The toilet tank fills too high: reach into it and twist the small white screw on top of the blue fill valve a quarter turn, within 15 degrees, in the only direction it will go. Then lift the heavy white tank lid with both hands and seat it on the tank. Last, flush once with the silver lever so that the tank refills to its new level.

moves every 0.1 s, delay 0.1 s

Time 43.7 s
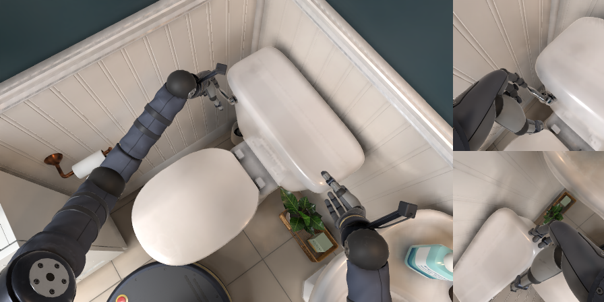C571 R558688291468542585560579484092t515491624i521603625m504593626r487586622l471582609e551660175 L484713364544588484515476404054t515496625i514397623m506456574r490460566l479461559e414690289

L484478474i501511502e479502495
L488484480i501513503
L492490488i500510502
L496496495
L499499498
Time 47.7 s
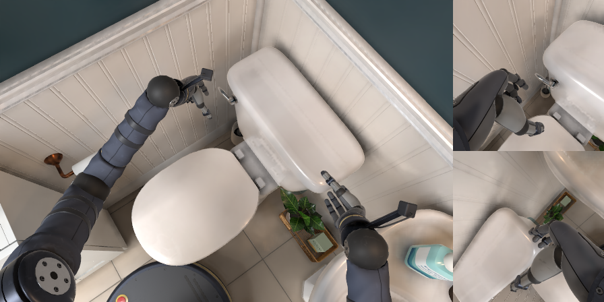C571 R558688291468542585560579484092t515491624i521604625m504593626r487586622l471582609e551660175 L477704353544588484514475404049t515497625i515409626m506456574r490460566l479461559e407691287

hold
hold
hold
hold
hold
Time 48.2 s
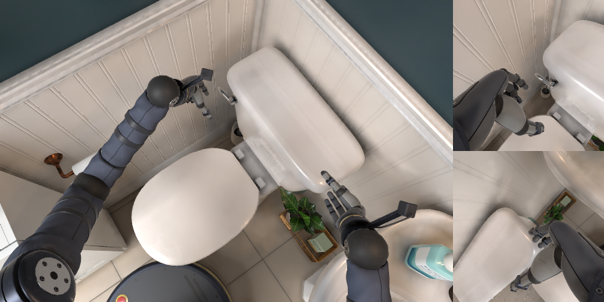C571 R558688291468542585560579484092t515491624i521604625m504593626r487586622l471582609e551660175 L477704353544588484514475404049t515497625i515409626m506456574r490460566l479461559e407691287

hold
hold
hold
hold
hold
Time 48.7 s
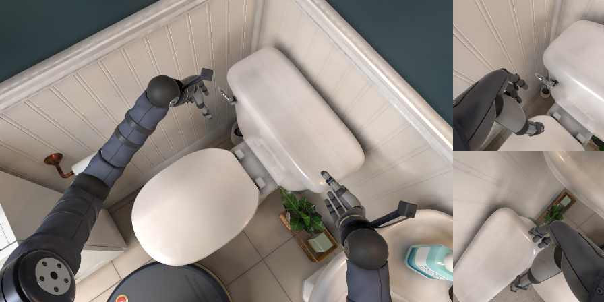C571 R558688291468542585560579484092t515491624i521604625m504593626r487586622l471582609e551660175 L477704353544588484514475404049t515497625i515409626m506456574r490460566l479461559e407691287

hold
hold
hold
hold
hold
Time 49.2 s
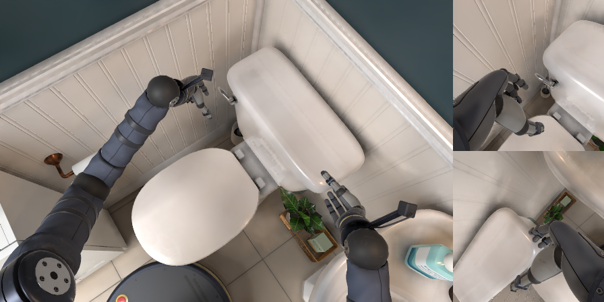C571 R558688291468542585560579484092t515491624i521604625m504593626r487586622l471582609e551660175 L477704353544588484514475404049t515497625i515409626m506456574r490460566l479461559e407691287

hold
hold
hold
hold
hold
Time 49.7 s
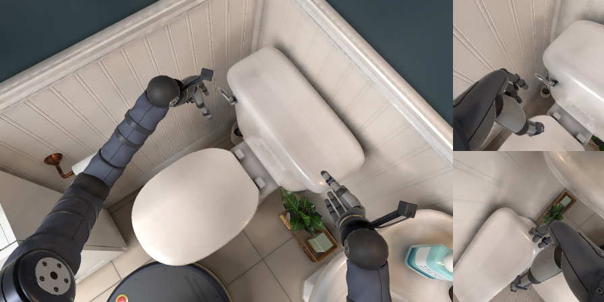C571 R558688291468542585560579484092t515491624i521604625m504593626r487586622l471582609e551660175 L477704353544588484514475404049t515497625i515409626m506456574r490460566l479461559e407691287

hold
hold
hold
hold
hold
